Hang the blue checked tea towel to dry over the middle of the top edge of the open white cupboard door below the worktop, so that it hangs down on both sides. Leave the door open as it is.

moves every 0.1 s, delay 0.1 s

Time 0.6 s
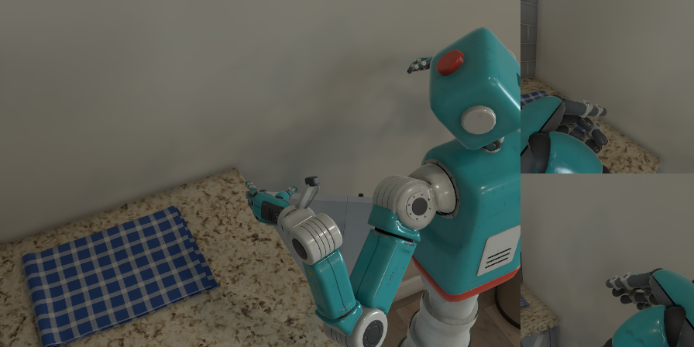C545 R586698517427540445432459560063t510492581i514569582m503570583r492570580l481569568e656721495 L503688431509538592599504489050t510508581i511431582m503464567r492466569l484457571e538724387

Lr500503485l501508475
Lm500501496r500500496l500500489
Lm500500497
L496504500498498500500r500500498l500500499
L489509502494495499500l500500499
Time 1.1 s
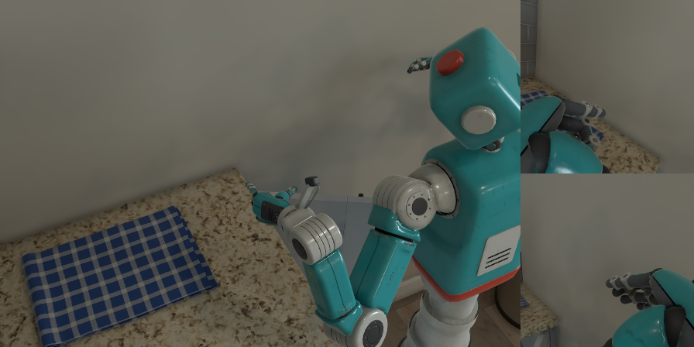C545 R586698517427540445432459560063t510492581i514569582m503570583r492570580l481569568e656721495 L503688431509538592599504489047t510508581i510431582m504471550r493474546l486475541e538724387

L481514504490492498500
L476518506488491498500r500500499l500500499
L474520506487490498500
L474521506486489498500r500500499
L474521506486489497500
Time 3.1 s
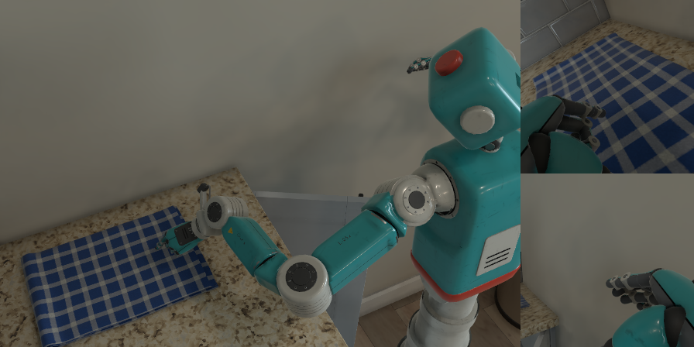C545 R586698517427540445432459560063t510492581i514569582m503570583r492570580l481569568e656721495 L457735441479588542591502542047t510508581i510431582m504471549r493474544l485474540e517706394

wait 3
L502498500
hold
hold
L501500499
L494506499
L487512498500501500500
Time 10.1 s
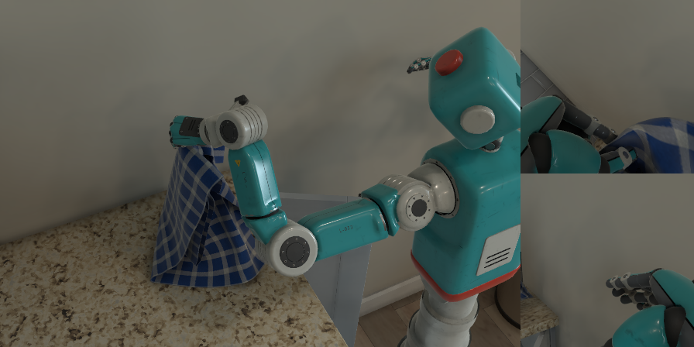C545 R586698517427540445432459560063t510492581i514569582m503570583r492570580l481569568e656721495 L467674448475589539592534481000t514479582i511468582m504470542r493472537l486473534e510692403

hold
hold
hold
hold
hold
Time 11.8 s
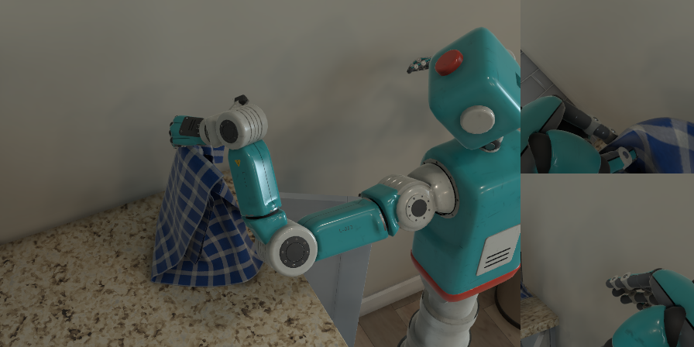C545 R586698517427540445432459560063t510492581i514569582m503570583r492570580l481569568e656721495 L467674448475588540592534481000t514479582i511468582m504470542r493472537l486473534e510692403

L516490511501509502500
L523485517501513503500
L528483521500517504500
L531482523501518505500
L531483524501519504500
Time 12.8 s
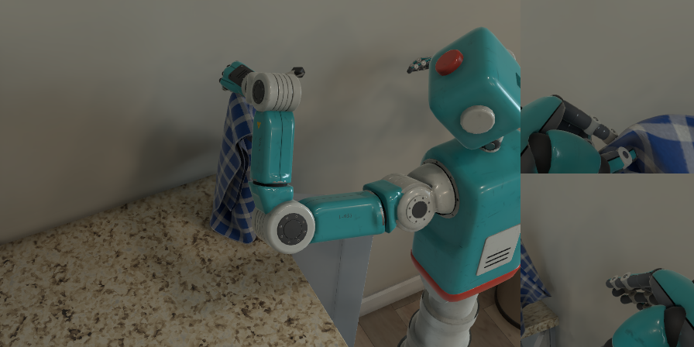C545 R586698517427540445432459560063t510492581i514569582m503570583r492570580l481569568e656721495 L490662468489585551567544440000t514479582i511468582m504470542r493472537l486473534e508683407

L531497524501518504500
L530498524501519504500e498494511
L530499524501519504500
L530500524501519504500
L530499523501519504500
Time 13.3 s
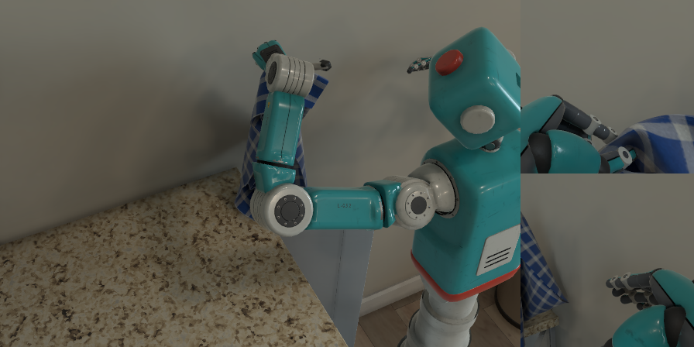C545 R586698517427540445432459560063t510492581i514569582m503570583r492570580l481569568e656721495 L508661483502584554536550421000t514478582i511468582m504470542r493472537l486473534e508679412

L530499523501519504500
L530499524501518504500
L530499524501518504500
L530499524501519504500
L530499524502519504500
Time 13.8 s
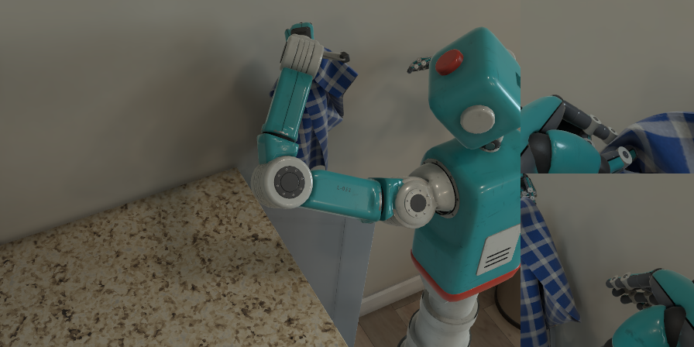C545 R586698517427540445432459560063t510492581i514569582m503570583r492570580l481569568e656721495 L522661495512584553508552415000t514478582i511468582m504470542r493472537l486473534e508674420

L530500523501518504500e503493528
L527499520501516503500
L522499517501513502500
L513499509501508502500
hold
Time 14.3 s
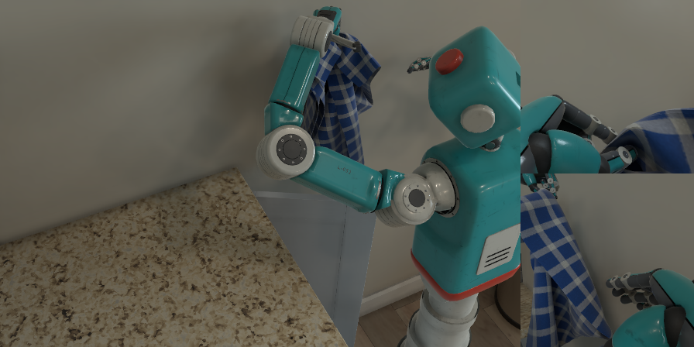C545 R586698518427540445432459560063t510492581i514569582m503570583r492570580l481569568e656721495 L536661508523585548477553418000t514478582i511468582m504470542r493472537l486473534e510670432

hold
hold
hold
hold
hold
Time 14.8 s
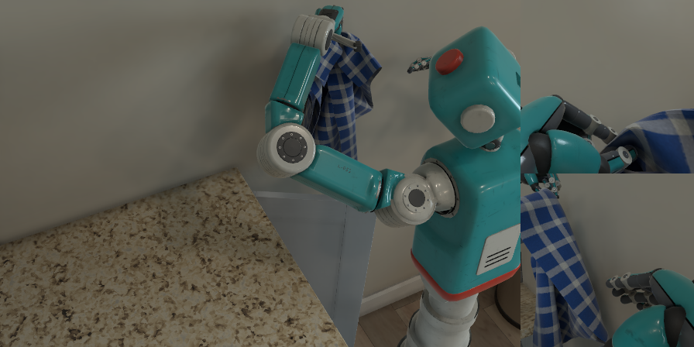C545 R586698518427540445432459560063t510492581i514569582m503570583r492570580l481569568e656721495 L537661508523585548476553419000t514478582i511468582m504470542r493472537l486473534e510669433

L500500498
hold
hold
hold
hold
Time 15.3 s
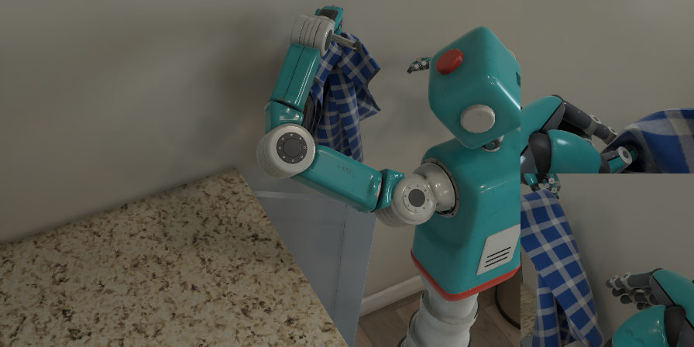C545 R586698518427540445432459560063t510492581i514569582m503570583r492570580l481569568e656721495 L537661508523585548476553419000t514478582i511468582m504470542r493472537l486473534e510670433

hold
hold
hold
hold
hold
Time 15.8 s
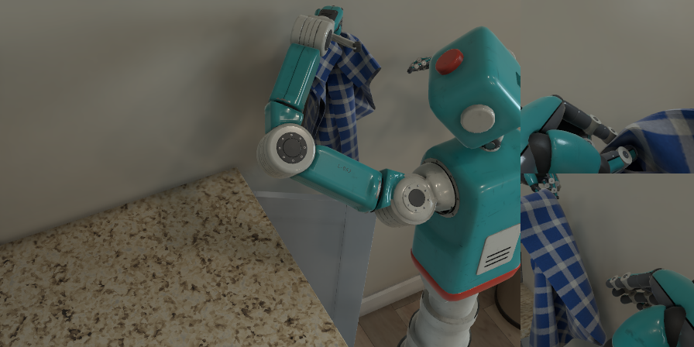C545 R586698518427540445432459560063t510492581i514569582m503570583r492570580l481569568e656721495 L537661508523585548476553419000t514478582i511468582m504470542r493472537l486473534e510670433

hold
hold
hold
hold
hold
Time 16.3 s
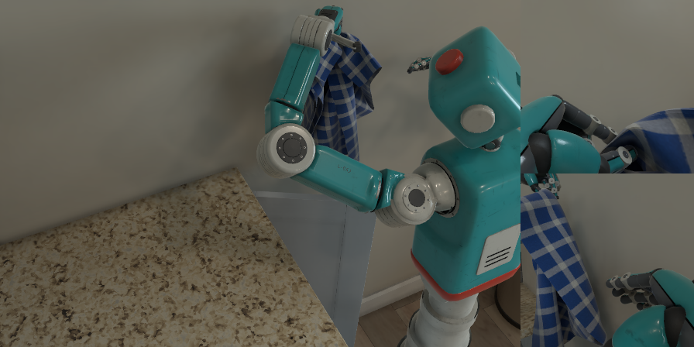C545 R586698518427540445432459560063t510492581i514569582m503570583r492570580l481569568e656721495 L537661508523585548476553419000t514478582i511468582m504470542r493472537l486473534e510670433

hold
hold
hold
hold
hold
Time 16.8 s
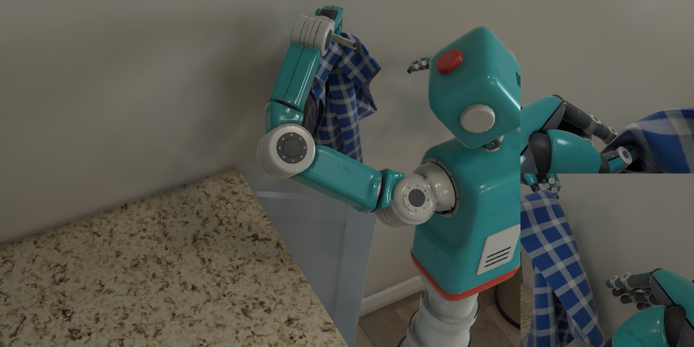C545 R586698518427540445432459560063t510492581i514569582m503570583r492570580l481569568e656721495 L537661508523585548476553419000t514478582i511468582m504470542r493472537l486473534e510670433

hold
hold
hold
hold
hold
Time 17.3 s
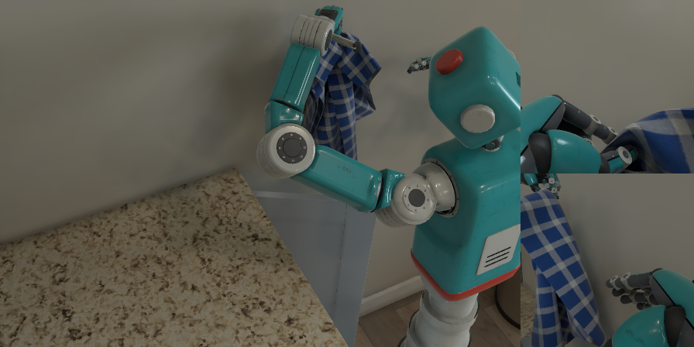C545 R586698518427540445432459560063t510492581i514569582m503570583r492570580l481569568e656721495 L537661508523585548476553419000t514478582i511468582m504470542r493472537l486473534e510670433

hold
hold
hold
hold
hold
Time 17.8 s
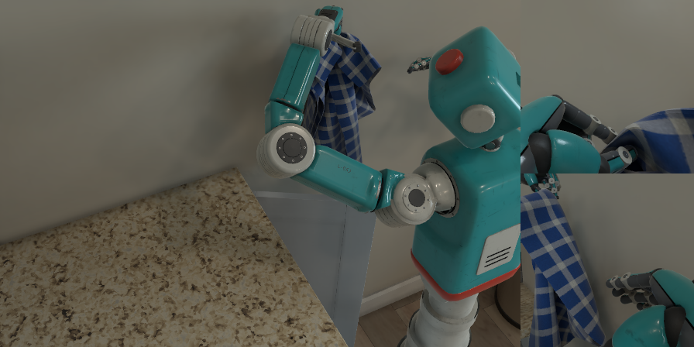C545 R586698518427540445432459560063t510492581i514569582m503570583r492570580l481569568e656721495 L537661508523585548476553419000t514478582i511468582m504470542r493472537l486473534e510670433

hold
hold
hold
hold
hold
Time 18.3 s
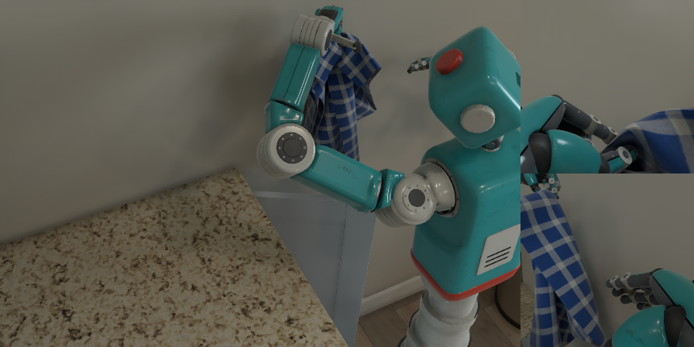C545 R586698518427540445432459560063t510492581i514569582m503570583r492570580l481569568e656721495 L537661508523585548476553419000t514478582i511468582m504470542r493472537l486473534e510670433

hold
hold
hold
hold
hold
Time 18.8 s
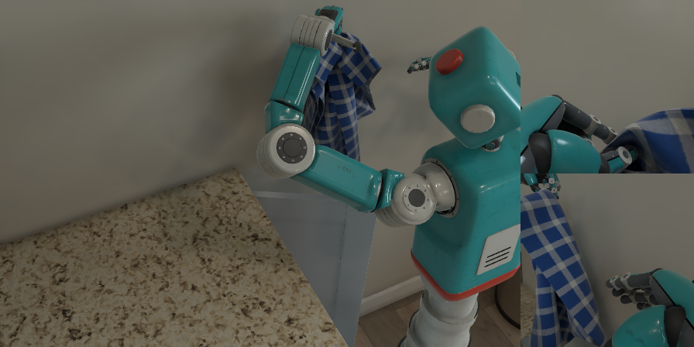C545 R586698518427540445432459560063t510492581i514569582m503570583r492570580l481569568e656721495 L537661508523585548476553419000t514478582i511468582m504470542r493472537l486473534e510670433

hold
hold
hold
hold
hold
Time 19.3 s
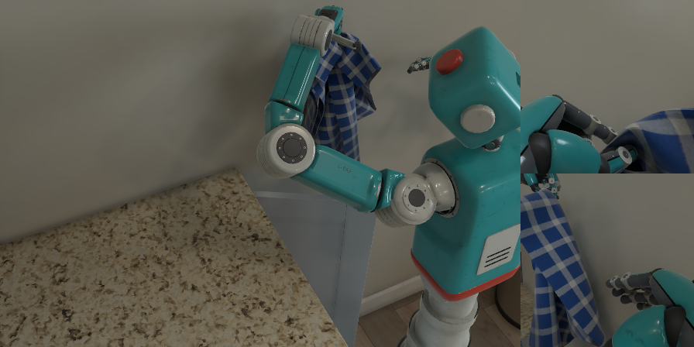C545 R586698518427540445432459560063t510492581i514569582m503570583r492570580l481569568e656721495 L537661508523585548476553419000t514478582i511468582m504470542r493472537l486473534e510670433

hold
hold
hold
hold
hold
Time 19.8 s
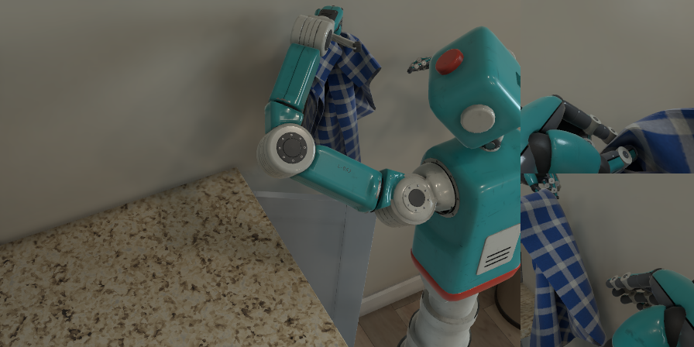C545 R586698518427540445432459560063t510492581i514569582m503570583r492570580l481569568e656721495 L537661508523585548476553419000t514478582i511468582m504470542r493472537l486473534e510670433

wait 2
L500513499
L499528499499500500500
L498540499498500500500e495510490
L498545499498500501500e496508489
L498547498498500501500e496510491
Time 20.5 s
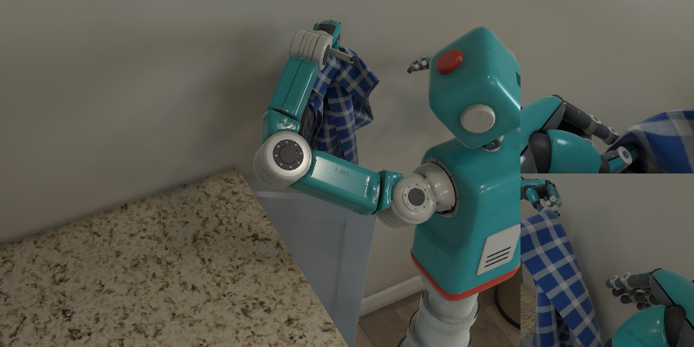C545 R586698518427540445432459560063t510492581i514569582m503570583r492570580l481569568e656721495 L536672508523585547476552418000t514478582i511468582m504470542r493472537l486473534e508673430

L499548498498500501500e496511495
L499548499498500501500e497509497
L498548498498500501500e498507499
L496545493498498500500e498507495
L493542487498496501500
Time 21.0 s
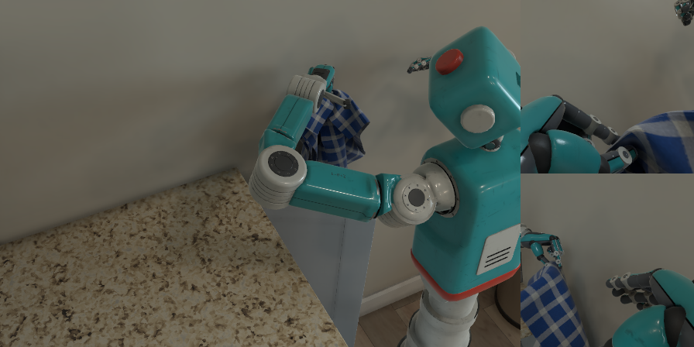C545 R586698518427540445432459560063t510492581i514569582m503570583r492570580l481569568e656721495 L535697508522587544475549416000t514478582i511468582m504470542r493472537l486473534e507678426

L490534479498494501500
L487527473498492501500
L486522469498490501500
L486519468498490501500
L487518469497492501500
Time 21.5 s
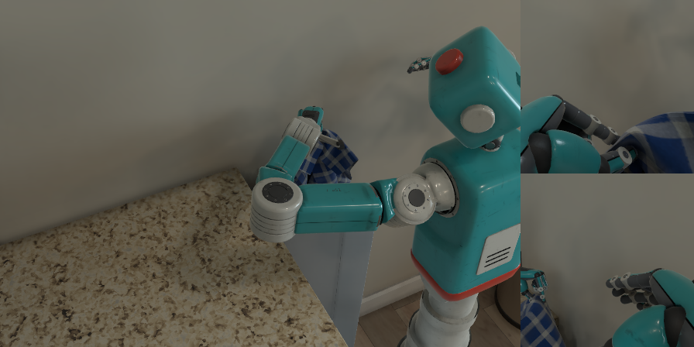C545 R586698517427540445432459560063t510492581i514569582m503570583r492570580l481569568e656721495 L528715497515589543485546412000t514478582i511468582m504470542r493472537l486473534e506687414

L490519470497495501500
L495520471497497500500
L498520472496499499500e516524475
L499520473496500499500e518524478
L499519474496501499500e519521480
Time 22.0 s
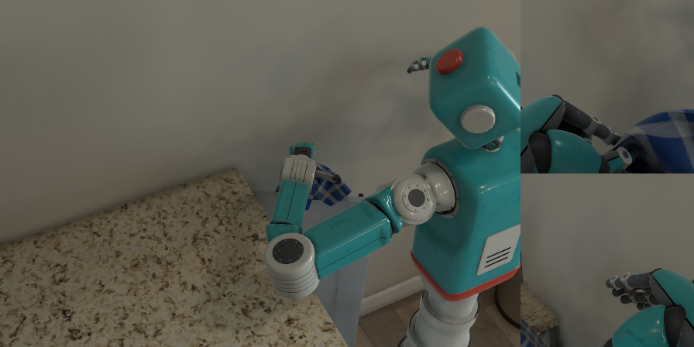C545 R586698517427540445432459560063t510492581i514569582m503570583r492570580l481569568e656721495 L524725481511591540493541409000t513478582i511468582m504470542r493472537l486473534e513701398

L500521476e521521483
L501522480497500500500e519517486
L501523484498500500500e515511490
L501524488e512510493
L502524491499500500500e512513496
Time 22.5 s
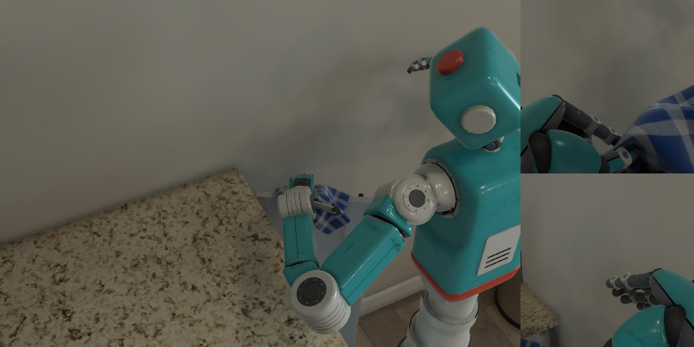C545 R586698517427540445432459560063t510492581i514569582m503570583r492570580l481569568e656721495 L524737470513593535493536407000t513478582i511468582m504470542r493472537l486473534e524711389

L502523493e510512498
L503521494
L502519495
L501511496
L501504498
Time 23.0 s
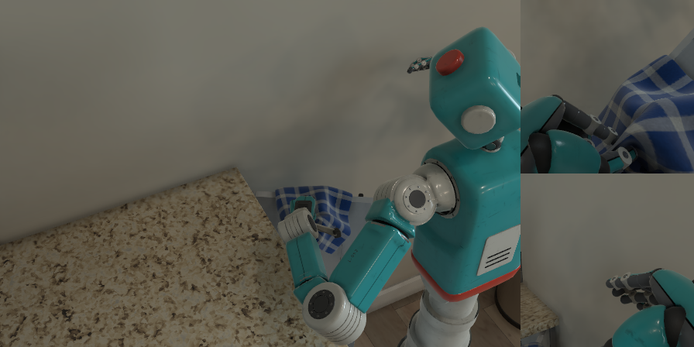C545 R586698517427540445432459560063t510492581i514569582m503570583r492570580l481569568e656721495 L525749467513593535493536407000t513478582i511468582m504470542r493472537l486473534e529716387

hold
hold
hold
hold
hold
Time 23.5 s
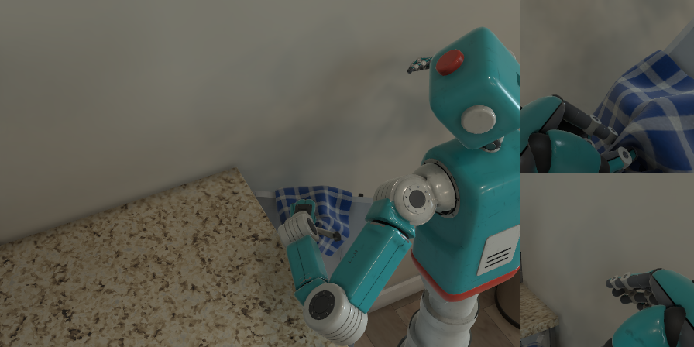C545 R586698517427540445432459560063t510492581i514569582m503570583r492570580l481569568e656721495 L525750467513593535493536407000t513478582i511468582m504470542r493472537l486473534e529717387

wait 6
L500498498t498488496i502509496
L500496497t497501501i500495502m500501502r500501502l501501502
L500495497t497520501i499473502m500501505r500501504l500501502
L501495497t497529499i499464499r500501506l500501505
L501496497t499527498i500469497m500500504r500501505l500501503
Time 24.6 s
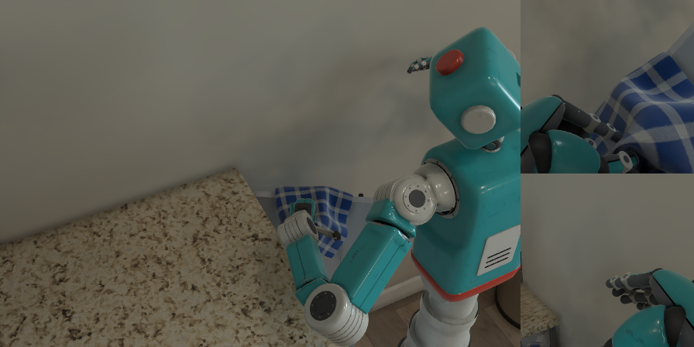C545 R586698517427540445432459560063t510492581i514569582m503570583r492570580l481569568e656721495 L524749466513593535493536407015t511487584i510454585m504471545r494473539l486474535e530716387

L500496497m500500504
L500494498i500494498l500500501
L499492499t500501500
L496485500l500500501
L494477502
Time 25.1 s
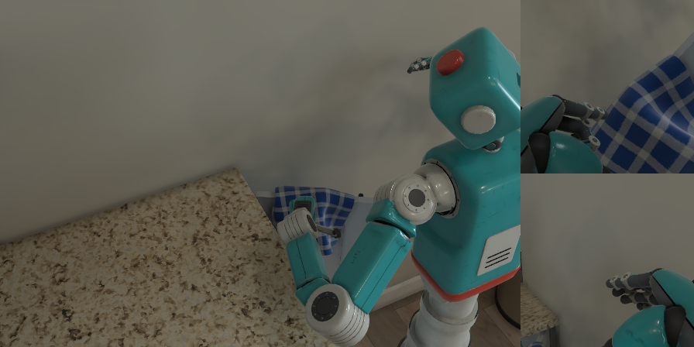C545 R586698517427540445432459560063t510492581i514569582m503570583r492570580l481569568e656721495 L524746466513593534493536407046t510508581i510433583m504471549r494474543l486474539e530715386

L490470503501499500500e494500505
L486466503501497500500e494503506
L481464501502495500500e492499506
L476463500503492500500
L470462499504489500500
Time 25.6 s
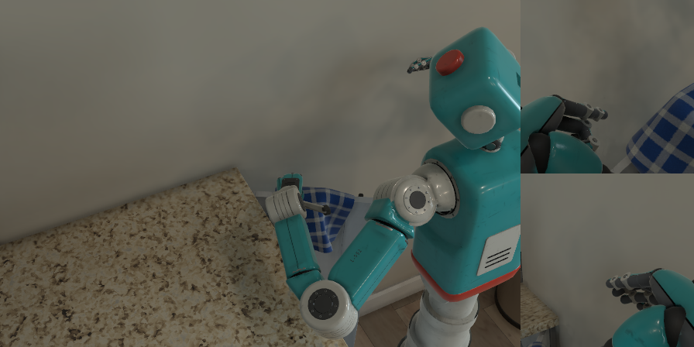C545 R586698517427540445432459560063t510492581i514569582m503570583r492570580l481569568e656721495 L516729467511592537498537407045t510507581i510433583m504471549r494474543l486474539e527715388

L467462498504487501500
L466462498504486501500
L468464498504486501500
L473470498504489500500
L480477499503492500500
